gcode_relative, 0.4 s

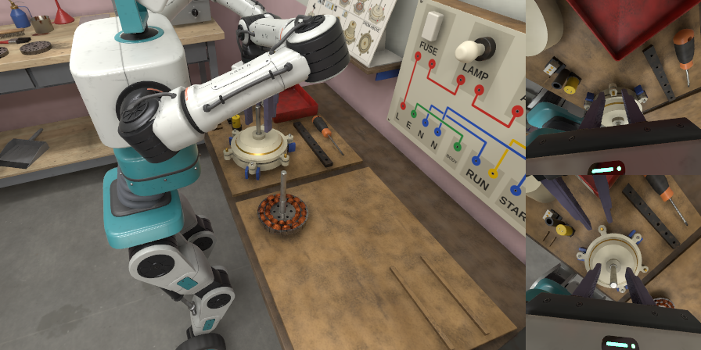R 325 -8 130, 1 0 -100, 54 -84 0, 58. L 387 94 93, -22 -36 -91, 86 -52 0, 40. Base. Camera 68 -761 649, 25 70 -67, 94 -35 -2

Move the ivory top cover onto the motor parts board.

T1 G91 G1 X0.1 Y0.0 Z-29.3 A-0.2 B0.1 C0.0 S57.7
T2 G91 G1 X-7.1 Y-10.6 Z-27.0
